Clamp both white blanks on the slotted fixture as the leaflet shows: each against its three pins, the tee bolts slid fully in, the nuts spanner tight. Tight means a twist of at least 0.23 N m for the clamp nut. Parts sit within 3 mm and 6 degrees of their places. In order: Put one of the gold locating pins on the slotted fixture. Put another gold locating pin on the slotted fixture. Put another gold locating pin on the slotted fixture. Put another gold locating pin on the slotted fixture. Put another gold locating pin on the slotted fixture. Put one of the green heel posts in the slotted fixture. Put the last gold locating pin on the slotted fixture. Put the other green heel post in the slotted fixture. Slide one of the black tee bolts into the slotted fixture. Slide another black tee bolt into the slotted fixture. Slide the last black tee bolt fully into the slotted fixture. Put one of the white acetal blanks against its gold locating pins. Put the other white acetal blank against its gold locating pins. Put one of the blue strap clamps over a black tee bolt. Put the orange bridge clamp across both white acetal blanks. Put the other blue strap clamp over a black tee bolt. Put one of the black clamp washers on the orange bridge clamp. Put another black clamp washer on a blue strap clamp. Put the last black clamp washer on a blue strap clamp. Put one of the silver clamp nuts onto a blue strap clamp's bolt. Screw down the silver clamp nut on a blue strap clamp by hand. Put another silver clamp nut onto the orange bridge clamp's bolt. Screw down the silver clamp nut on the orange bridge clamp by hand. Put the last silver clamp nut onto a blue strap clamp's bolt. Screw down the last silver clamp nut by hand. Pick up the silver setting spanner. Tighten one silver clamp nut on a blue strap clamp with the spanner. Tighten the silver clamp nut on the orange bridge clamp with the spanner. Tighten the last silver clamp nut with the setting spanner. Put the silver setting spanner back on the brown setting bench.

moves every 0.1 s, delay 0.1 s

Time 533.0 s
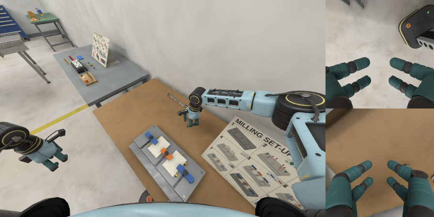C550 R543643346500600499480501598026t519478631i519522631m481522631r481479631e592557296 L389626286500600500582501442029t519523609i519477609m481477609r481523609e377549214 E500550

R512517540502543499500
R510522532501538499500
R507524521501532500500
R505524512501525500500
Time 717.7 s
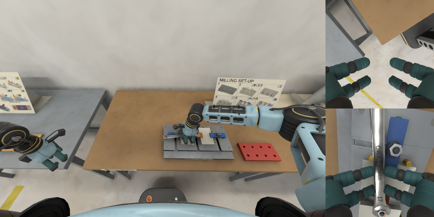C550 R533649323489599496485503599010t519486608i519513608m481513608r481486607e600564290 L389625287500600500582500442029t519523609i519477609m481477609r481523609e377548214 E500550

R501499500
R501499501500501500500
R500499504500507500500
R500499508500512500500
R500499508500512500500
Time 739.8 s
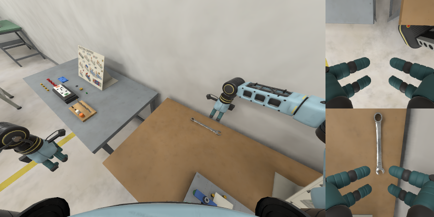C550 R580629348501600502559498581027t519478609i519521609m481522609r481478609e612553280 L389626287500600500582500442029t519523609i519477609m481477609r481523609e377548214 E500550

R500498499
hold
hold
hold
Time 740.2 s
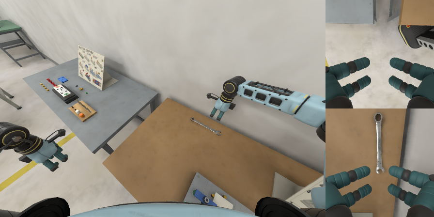C550 R580628348501600501559499581027t519478609i519521609m481522609r481478609e612553280 L389626286500600500582500442029t519523609i519477609m481477609r481523609e377548214 E500550

hold
hold
hold
hold
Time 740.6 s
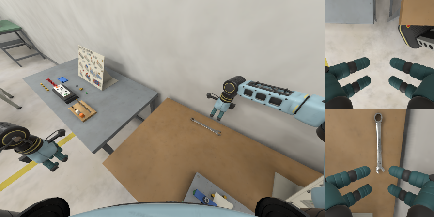C550 R580628348501600501559499581027t519478609i519521609m481522609r481478609e612553280 L389626286500600500582500442029t519523609i519477609m481477609r481523609e377548214 E500550

hold
hold
hold
hold
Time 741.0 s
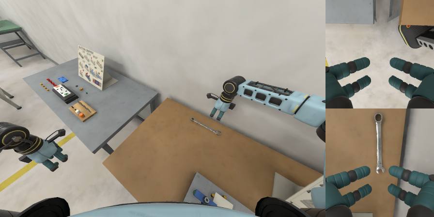C550 R580628348501600501559499581027t519478609i519521609m481522609r481478609e612553280 L389626286500600500582500442029t519523609i519477609m481477609r481523609e377548214 E500550

done
